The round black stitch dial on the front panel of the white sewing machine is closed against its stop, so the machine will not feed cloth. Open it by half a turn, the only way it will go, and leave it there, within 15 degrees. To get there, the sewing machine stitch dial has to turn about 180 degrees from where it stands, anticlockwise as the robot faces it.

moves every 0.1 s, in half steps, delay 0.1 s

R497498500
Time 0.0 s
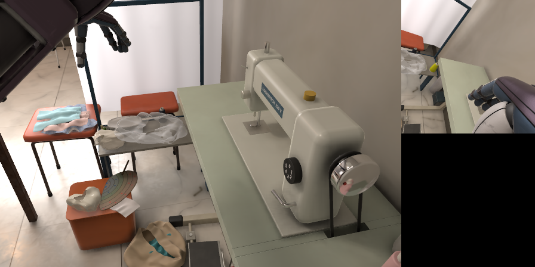C535 R447563410500600500553500585081t513490603i518589604m503590605r489590602l476588586e469509332

R498500499501502506500
R502502497502506514500
R509506495503512528500
R515508494504518544500
R520510491505522555500
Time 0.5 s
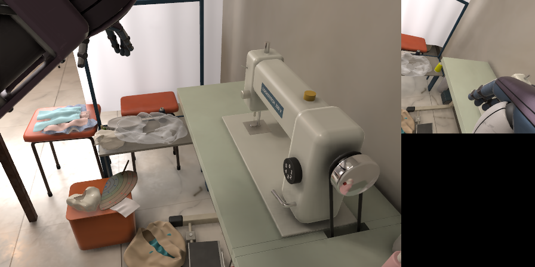C535 R448564410484599502558507581081t513490603i518589604m503590605r489590602l476588586e472512330

R524514489504524562500
R526516487506524566500
R526518487507524569500
R527518485507524569500
R527520485506524566500
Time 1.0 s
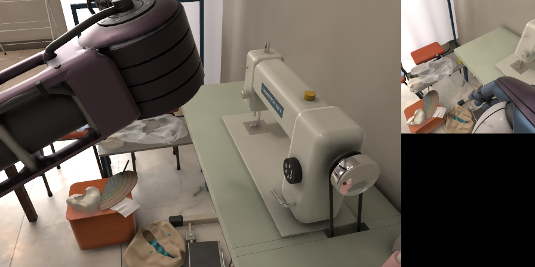C535 R453567407433572516560541569081t513490603i518589604m503590605r489590602l476588586e487526319

R528524484506524566500e535570446
R526524483507522569500e528570448
R526524483507522569500
R529526482508524567500
R531528481508524567500
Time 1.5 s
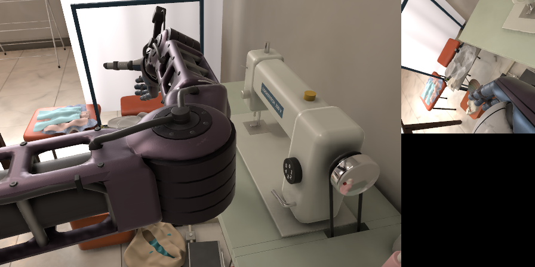C535 R461572404409517538538570561081t513490603i518589604m503590605r489590602l476588586e495546306

R529528480508522567500
R529530480507522569500
R532532479507522569500
R533532478507524569500
R534532476507524569500
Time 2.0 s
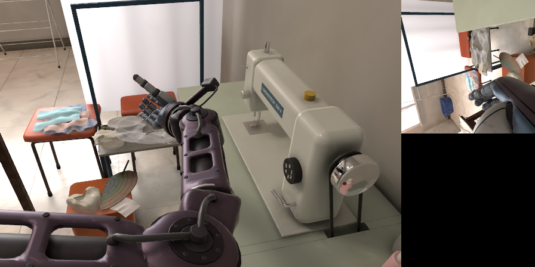C535 R471578399428459556502579561081t513490603i518589604m503590605r489590602l476588586e495568294

R534532476508522567500
R534532476508524567500
R537532476508524567500e459572468
R540532475508524570500e455570470
R541532474509526569500e450570473
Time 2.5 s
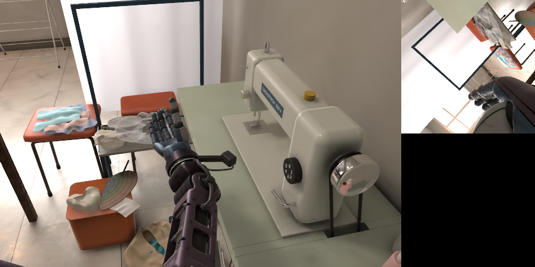C535 R483586392480425563470566569081t513490603i518589604m503590605r489590602l476588586e487589284

R544532474509526569500
R547530473512526568500
R547530473512524568500
R550532473512524568500
R550530473514524570500
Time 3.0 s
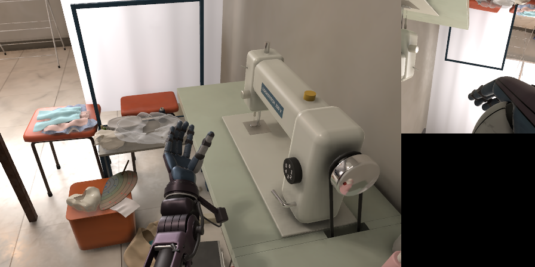C535 R499595384543427553455534583081t513490603i518589604m503590605r489590602l476588586e472606278

R552530473517522569500
R554528474517520569500
R555526475517520569500
R555524475519518569500
R550522478518514561500
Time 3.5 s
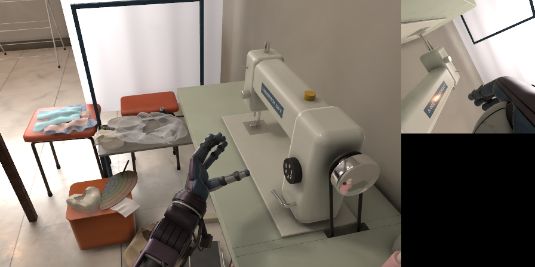C535 R516605376588465532463494593081t513490603i518589604m503590605r489590602l476588586e455618280

R543516481516512554500
R531510486513508541500
R520508491509504527500
R511504496506502515500
R503500500503502505500
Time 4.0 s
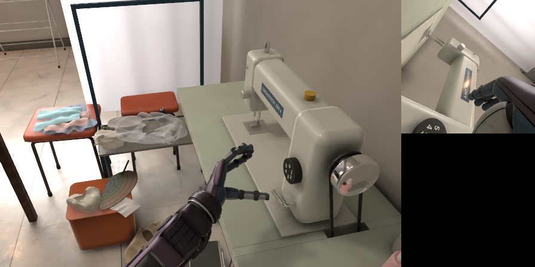C535 R526610371597499523477471593081t513490603i518589604m503590605r489590602l476588586e444622290

hold
hold
hold
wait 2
R496496502
hold
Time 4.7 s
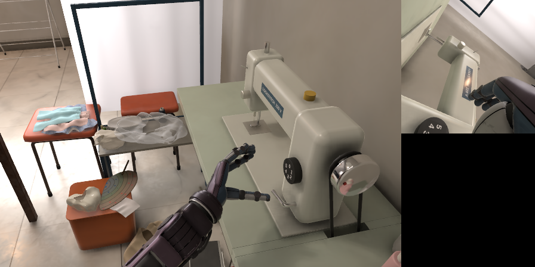C535 R526610371597500523478470593081t513490603i518589604m503590605r489590602l476588586e443623291

hold
R502500501t500501500i500499500m500499500r500499500l500499500
R515502504t500505501i500495501m500495500r500495500l500497502
R528506510t500504501i500493501
R538508513t500508501i500493501m500495500r500495500
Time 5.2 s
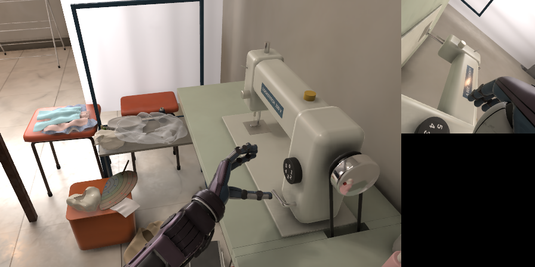C535 R529610371597500523478470593081t513493604i518586605m503587605r490587602l476586587e445622291

R544508515i500495500m500495500r500495500l500497501
R543506514t500505500i500495500m500495500r500495500l500496502
R540504511t500504500i500496500m500495500r500495500l500498501e554470499
R532502508499500502500t500504500i500495500m500495500r500495500l500497502e544474499
R523500506t500505500i500496500m500495500r500495500l500498501e533480500
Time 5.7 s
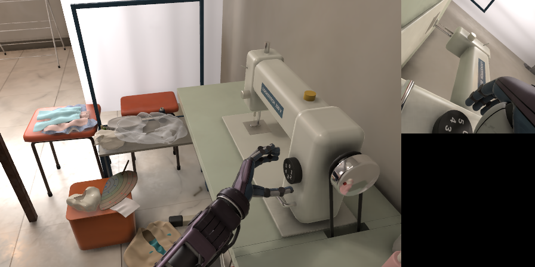C535 R540612375597500522478470593065t513501605i518577605m503579605r490579602l476582589e459616291

R515498504t500504500i500496500m500495500r500495500l501497501e522486502
R509498502t500504500i500495500m500495500r500495500l501495502e513490500
Rt500504500m500495500r500495500l500495502e508494499
Rt500504500i500495500m500495500r500495500l500495501
R497498500t500504500i500501500m500495500r500495500l500495500
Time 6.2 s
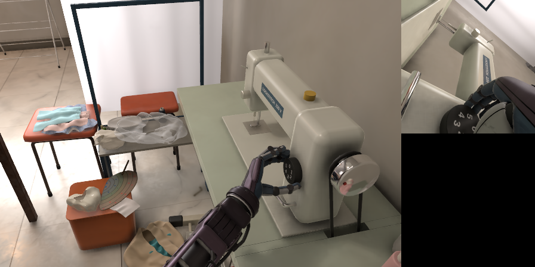C535 R544612375597500522479470593052t513507605i518571605m504572605r490571602l477575592e465612291

Rt500504500i500501500m500495500r500495500
Rt500506500i500496500m500499500r500496500l500495500
Rt501519498i500489499m500496499
Rt502531493i500483498m500492498
Rt502532492i499483497m500490498
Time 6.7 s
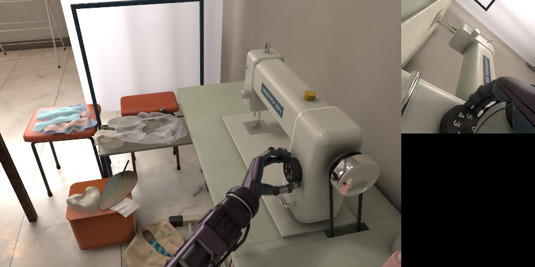C535 R544612375597500523479470593048t513510605i518570605m503570605r490565602l477567592e465612291

Rt502533491i499481497m500488498r500498500l500498500
Ri499480497r500497500
Rl500498500
hold
Rr500496499
hold
hold
R496498502
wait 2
R496496502485500496500
R496496502468500492500
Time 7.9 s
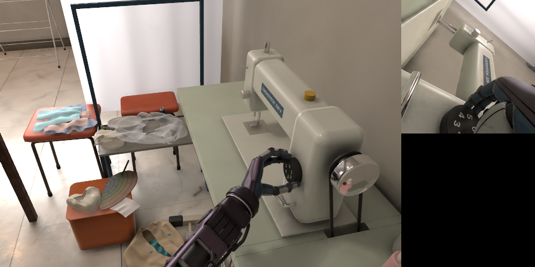C535 R544612375597500522479471593046t514510605i517569605m503569605r489562602l477565592e465612291

R496496502447500486500t500534491
R496496502430500483500
R496498502418500481500r500500501
R496498502412500479500e504488534
R497498500412500479500
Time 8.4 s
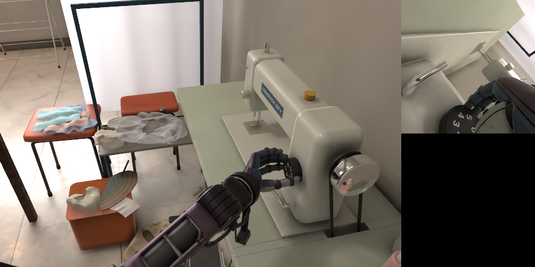C535 R544612375597500523478532592046t514509605i517568606m503568605r489561602l477564592e454616304

R497498500412502479500
R496498502412502479500t498534491i500482497r500501499
R498498503411500480500
R498498503411500480500t498534490r500500499e522470540
R496498502411500480500r500496499
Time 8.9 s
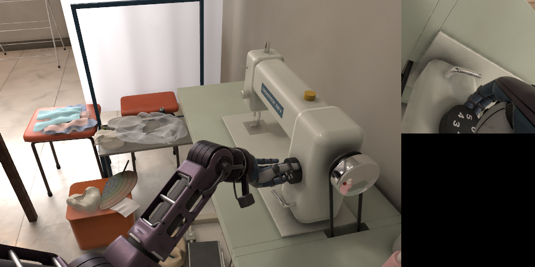C535 R544612375597500523491592538046t513510605i518568606m503569605r489563602l477564592e461610310

R496498505411500480500
R498498503409500479500
R498498503412500479500t500534491r501499500e497472549
R498500503412500479500e485474554
R496500505412500479500e485472552
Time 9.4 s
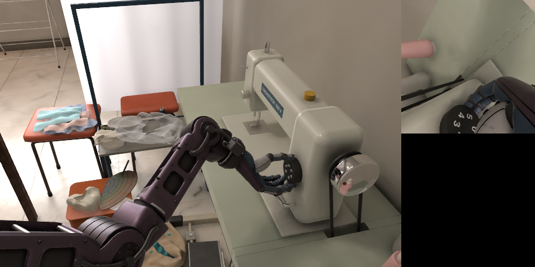C535 R544612375597500522510590458046t513510605i518569606m503569605r489561602l477564592e465602321

R498500503414500480500e484472549
R496500502422500482500
R496500502436500485500r500497500e490476535
R496500502455500490500
R496500502469500494500
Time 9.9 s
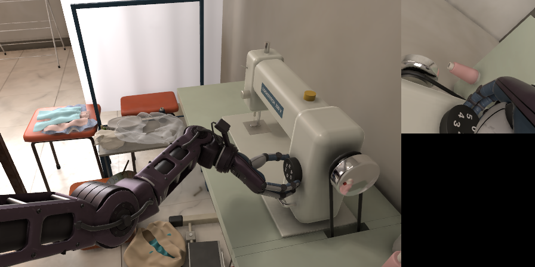C535 R544612375598500522520540410046t513510605i518569606m503569606r490562602l477564592e461595333

R496502502482500496500
Rm501488497r500499500
hold
hold
Rt500517497i499490499m500494499r500499500
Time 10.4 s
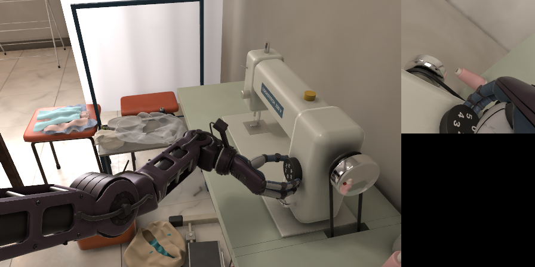C535 R544612375598500522521530407046t513510605i519569606m504569605r489562602l477564592e461592336

R494500501t501500500i499500500m499500500r500499500
R493500499t500498500i500502500m499502500r500502500l500502500
R490502500t500496500i500504500m500504500r500504500l500504500e490512497
R480500499506498502500t499488499i500510500m500510500r500514500l500512499e477528494
R471498495512500502500t499479497i499518498m500518499r500524500l499520494e467540487
R462498487516500502500t500483498r501520500l500516494e461546482
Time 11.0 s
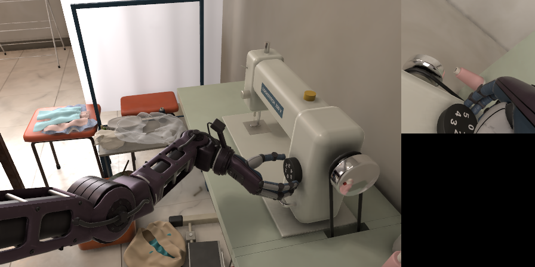C535 R542612376597501523521531407058t513505605i519575606m504575606r489567602l477570592e458595335

R453498486522500505500t500491499i499507499m500509499l500508496e452548480
R446498485525502504500i500502500r500506499l500505497e447544483
R444498487525502504500l499505497e444538487
R449498487520500503500e450528489
R456498488518500504500t500501500e456522491
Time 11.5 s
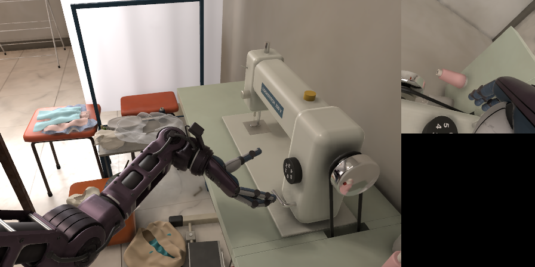C535 R529612373597500522519550415081t513489603i518589604m503590605r489589602l477584588e445608330

R466498491513502503500
R477500494509502502500
R488500498506500499500
R496498499
hold
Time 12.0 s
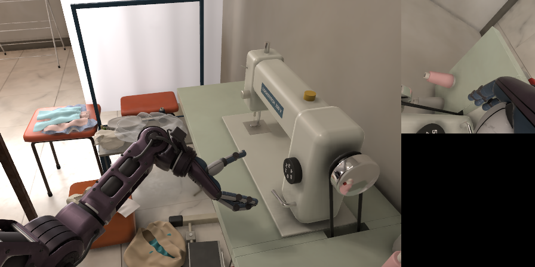C535 R522612370598500522518560422081t513490603i518588605m503590605r489590602l477585587e437611328

hold
hold
hold
hold
hold
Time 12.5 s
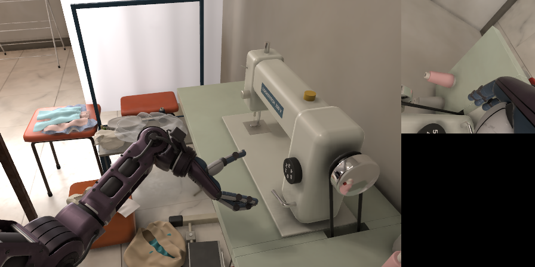C535 R522612370597500522518560422081t512490603i518588605m503590605r489590602l477586587e437611328

hold
hold
hold
hold
hold
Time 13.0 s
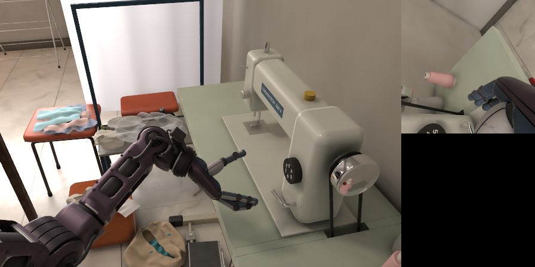C535 R522612370597500522518560422081t512490603i518588605m503590605r489590602l477586587e437611328

done
